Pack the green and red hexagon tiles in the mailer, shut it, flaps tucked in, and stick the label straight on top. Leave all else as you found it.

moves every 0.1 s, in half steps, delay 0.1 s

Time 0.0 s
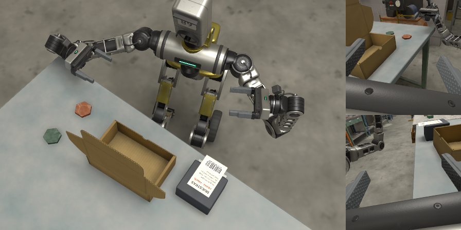C562 R441815465587507450451493413110e406873529 L555794421401507512514530594110e616860431

hold
R500496500 L500496500
R500488500e500488500 L500488500e500488500
R500476500e500476500 L500478500e500476500
R500466500e500466500 L500466500e500466500
R500456500e499456498 L500456500e499456498
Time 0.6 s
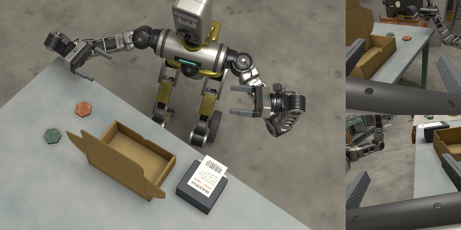C562 R441810465587507450451493413110e406868528 L555789421401507512514530594110e616855431

R500450500e497450499 L500450500e499450498
R500454500e498456501 L500454500e500456500
R500460500e500460500 L500460500e500460500
R500462500e500462500 L500462500e500462500
R500464500e500464500 L500464500e500464500
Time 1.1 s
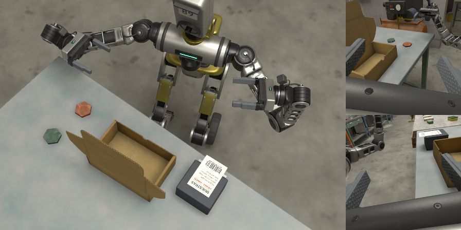C562 R441798465587507450451493413110e405856528 L555777421401507512514530594110e615843431

R500464500e500464500 L500464500e500464500
R500462500e500462500 L500462500e500462500
R500462500e500462500 L500462500e500462500
R500464500e502464499 L500464500e500464500
R500460500e500460500 L500460500e500460500
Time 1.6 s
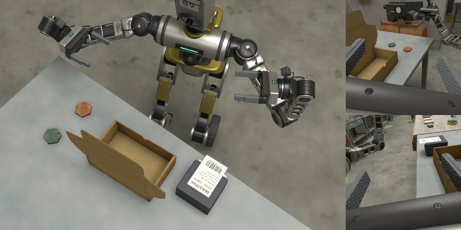C562 R441788465587507450451493413110e405845528 L555766421401507512514530594110e615832431

R500460500e500460500 L500460500e500460500
R500462500e500462500 L500462500e501462502
R500462500e500462500 L500462500e501462502
R500462500e500462500 L500462500e500462500
R500462500e500462500 L500462500e500462500
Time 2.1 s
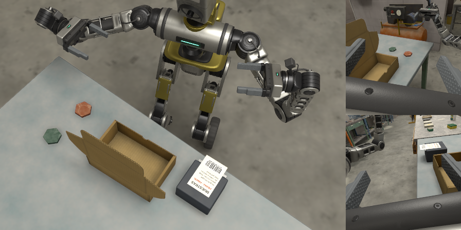C562 R441777465587507450451492413110e405835528 L555755421401507512514530594110e615822431

R500466500e500464500 L500464500e500466500
R500474500e503472501 L500472500e501472502
R500484500e504484502 L500486500e502484503
hold
hold
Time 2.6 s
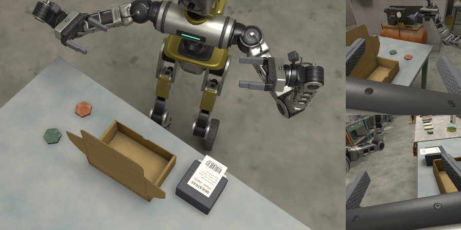C562 R441771465587507450451492413110e406828529 L555750421401507512514530594110e616816431

hold
hold
hold
B504500500
B515500500
B531500500
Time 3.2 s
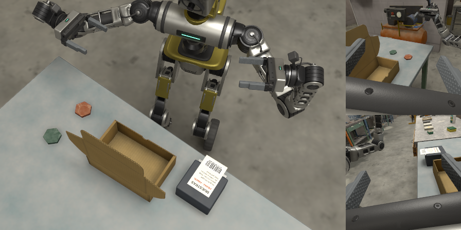C562 R440771465587507450451492413110e405828526 L554749421401507512514531594110e615816429

B542500500
B542500500
B532500500
B516500500
B505500492
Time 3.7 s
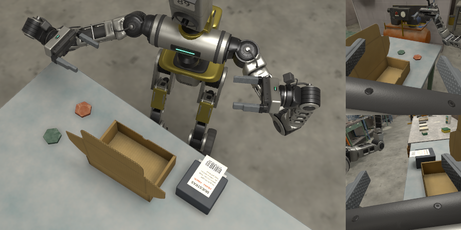C562 R434771445587507451451493413110e399828509 L548750401401507512514530594110e609816411

B502500476
B505500458
R497502499 B509499447
L496500498 B510499446
R498500501 B508500453
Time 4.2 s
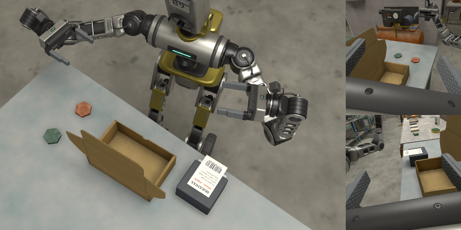C562 R426771456579507439440492421110e400829525 L533750397404507525526530592110e592816397

B506500468
hold
R502500496 L504500500
hold
hold
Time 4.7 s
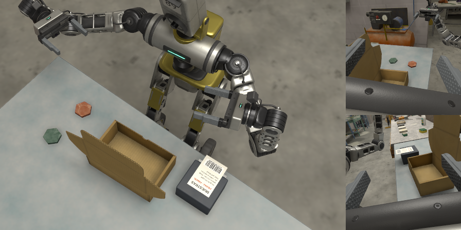C562 R422771462574507434434493425110e401828531 L524750395406507533533530589110e586816392

hold
hold
hold
R493514485506508501476 L495506492501498497460
R487530468513518501500 L487514480503494493460
R482542457520524501500 L477522465502490489460
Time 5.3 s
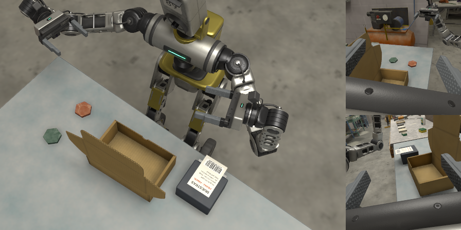C562 R421773459572509431431494428086e401828533 L523751394405508531532529590080e586816392

R479548452521528503500 L471530455503486486460
R476550451521530503500 L465536446505484482500
R474552452521530503500 L467538441504484481500
R474552452521530503500 L468536440504484481500
R474552452521528503500 L470536438503484479500
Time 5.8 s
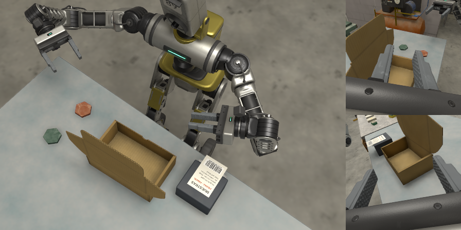C562 R414787446551526418414505449086e401825539 L515760380404522519524522595030e585813392

R473554453521528503500 L473536436503484479500
R472554456521530503500 L476536432503486479500
R473552458521530503500 L480534432502486477500
R473554458521530503500 L481534434502486477500
R473556458519530504500 L483534437502488477500
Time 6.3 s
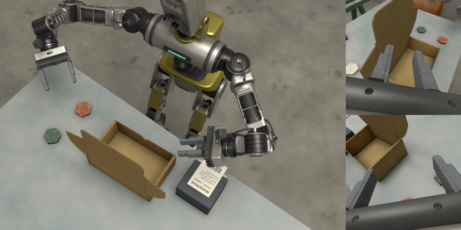C562 R407801434526544414404510476086e400818539 L508769362409541508515515598030e580806390

R473556458519530504500 L484536439504490476500
R475556461521530503500 L485538443504490476500
R475558464521530503500 L485540448504490476500
R475560464520530506500 L486540456504492476500
R477562465520532506500 L486542464504494476500
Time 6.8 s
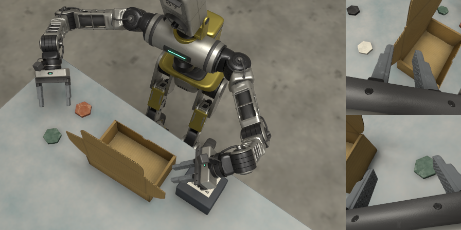C562 R400817423501561421401508506086e398822527 L504780346420560502509508599030e572797389

R479562468519532504500 L488544470505494475500
R481560470519530504500 L490544473507494477500
R482554476517526504500 L491536479504496481500
R488542481512520504500 L496526486503498486500
R494522490507512503500 L498512494
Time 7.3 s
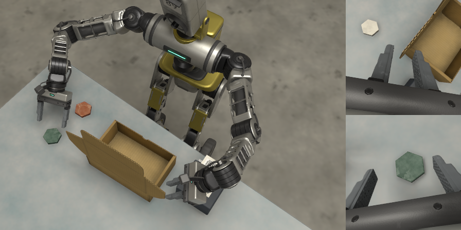C562 R395833415478573435406501533086e399826513 L501791339434575503505501600030e564792390

R498506497 L499504498501500497500
L500500500
hold
R500500500
R498512494
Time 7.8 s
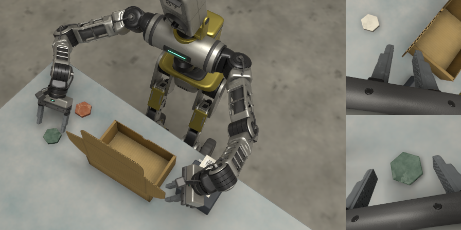C562 R394835414476574437407500536086e399826512 L501792339436577503505501600030e563791390

R495526489502498499500
R494540483
R493548481
R494544487
R498532494
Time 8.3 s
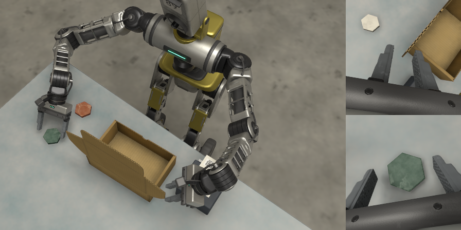C562 R393844410477575438406500535086e400830511 L501792338436577503505501600030e563791390

R499518498
hold
R500500500
hold
R500500500500500500464
hold
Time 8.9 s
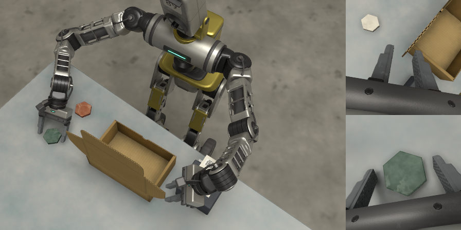C562 R393848410476575438406500535086e401831512 L501792338436577503505501600030e563791390

R500500500
hold
hold
hold
R502478499500500500508
R509454499501498497500
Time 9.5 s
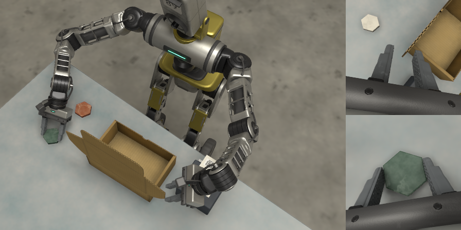C562 R393846410476575438406500535058e401830511 L501792338436577503505501600030e563791390

R541444497501492490500
R577448494499488484500
R596454486500486481500
R603458479498488482500
R598456471496496486500
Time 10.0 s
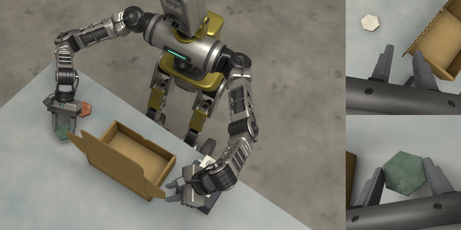C562 R413832407493576436404513526059e401828502 L501792338436577503505501600030e563791390

R592450465494504490500
R586446459492508495500
R581448453493512500500
R581460448499516503500
R581478445505520504500
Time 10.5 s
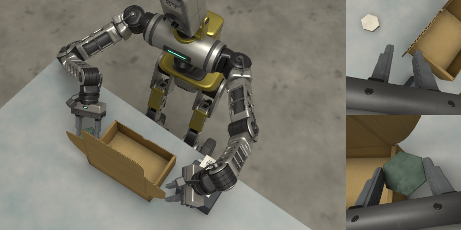C562 R436819395490574433408518534059e409822479 L501792339436577503505501600030e563791390

R579510445514520507500e560462409
R572538449521520510500e559446422
R559560455523520509500e555456438
R546576464522516508500
R526588478515508505500
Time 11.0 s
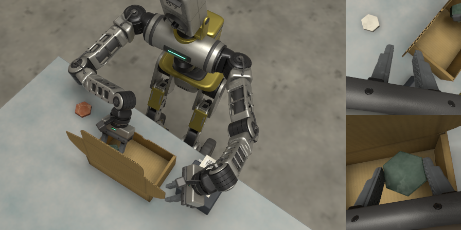C562 R454831382472583451415502552059e426812459 L501792339436577503505501600030e563791390

R509588492506504501500
R500570500
R501546502
R501522502
hold
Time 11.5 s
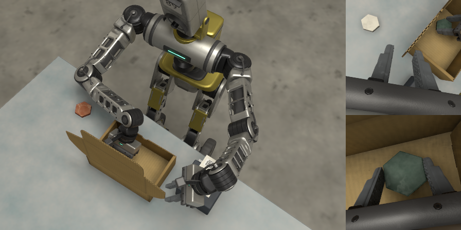C562 R456846381471583453416501554059e427820460 L501792339436577503505501600030e563791390

hold
R500506500504500500513
hold
R500500500502500499500
hold
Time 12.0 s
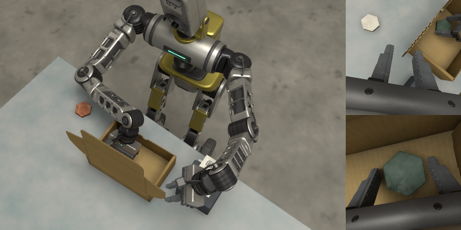C562 R456847381471584454416500554072e427820460 L501792338436577503505501600030e563791390

hold
hold
R500478500
R498452501
R497422507497496499500
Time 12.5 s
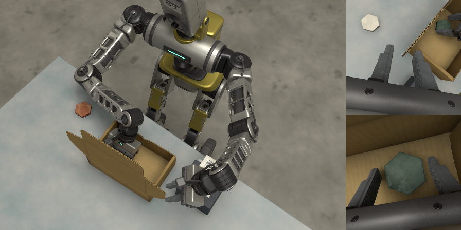C562 R456842381471584454416500554072e427817459 L501792338436577503505501600030e563791390

R494406516493492497500
R483408537487484494500
R472424561481478493500
R461448577481476493500
R454474584485476495500
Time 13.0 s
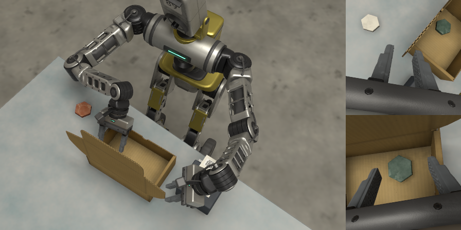C562 R450820394483578440409511539072e414812470 L501792339436577503505501600030e563791390

R449500587491478497500
R446520589494482499500
R446534589498486501500
R445538588501486502500
R445538588502484503500
